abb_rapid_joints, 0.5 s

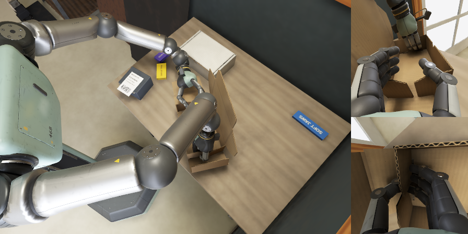R joints 91 7 -124 64 -76 18 58, 561 -148 34, -18 -20 -96, 2 98 -21, 2, tips 0 -11 144, 23 8 146, 0 9 148, -23 -4 141. L joints 54 35 -81 60 -27 63 109, 588 63 96, -4 -100 -8, -96 6 -28, 39, tips 0 28 145, 23 -28 147, 0 -29 147, -23 -29 147. Torso joints 779. Base. Camera 496 -374 967, 0 41 -91, 96 -25 -11
T_ROB_R: MoveAbsJ [90.8,7.0,-123.6,64.0,-75.6,17.6,58.4], vmax, fine, tool0;
T_ROB_R: g_MoveTo 1.9;
T_ROB_R: Set_thumb [0.0,-11.1,144.3];
T_ROB_R: Set_index [23.0,8.2,146.0];
T_ROB_R: Set_middle [0.0,8.5,147.6];
T_ROB_R: Set_ring [-23.0,-3.6,141.3];
T_ROB_L: MoveAbsJ [54.4,35.5,-81.4,59.7,-27.0,62.9,108.7], vmax, fine, tool0;
T_ROB_L: g_MoveTo 39.4;
T_ROB_L: Set_thumb [0.0,28.4,145.3];
T_ROB_L: Set_index [23.0,-28.5,146.7];
T_ROB_L: Set_middle [0.0,-28.7,146.7];
T_ROB_L: Set_ring [-23.0,-28.7,146.9];
Set_torso [779.4];
Set_base [0.0,0.0,0.0];

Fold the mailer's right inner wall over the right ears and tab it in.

T_ROB_R: MoveAbsJ [100.7,20.8,-117.6,86.1,-71.4,11.6,66.8], vmax, fine, tool0;
T_ROB_R: g_MoveTo 25.4;
T_ROB_R: Set_thumb [0.0,-24.7,144.7];
T_ROB_R: Set_index [23.0,19.9,146.5];
T_ROB_R: Set_middle [0.0,21.6,146.9];
T_ROB_R: Set_ring [-23.0,16.1,145.4];
T_ROB_L: MoveAbsJ [53.2,35.5,-80.8,59.7,-26.4,63.0,108.3], vmax, fine, tool0;
T_ROB_L: g_MoveTo 47.8;
T_ROB_L: Set_thumb [0.0,36.9,145.3];
T_ROB_L: Set_index [23.0,-28.1,146.8];
T_ROB_L: Set_middle [0.0,-28.9,146.7];
T_ROB_L: Set_ring [-23.0,-26.5,146.7];
Set_torso [777.0];
Set_base [0.0,0.1,0.0];
